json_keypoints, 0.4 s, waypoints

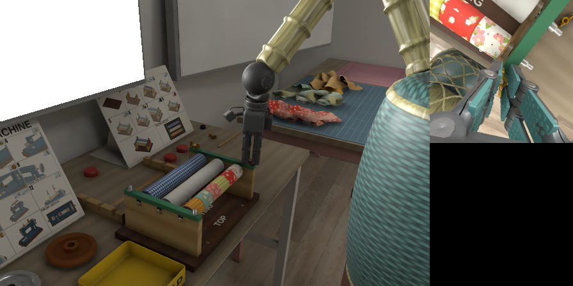R 512 -46 896, 0 0 -100, 42 -91 0, 10. Base. Camera 19 851 1394, 52 -75 -41, -81 -58 4
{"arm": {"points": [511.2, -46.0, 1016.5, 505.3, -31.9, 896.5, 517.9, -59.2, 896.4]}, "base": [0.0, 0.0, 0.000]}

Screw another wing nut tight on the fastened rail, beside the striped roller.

{"arm": {"points": [510.8, -45.7, 1016.5, 493.3, -20.2, 896.5, 528.8, -71.4, 896.6]}}
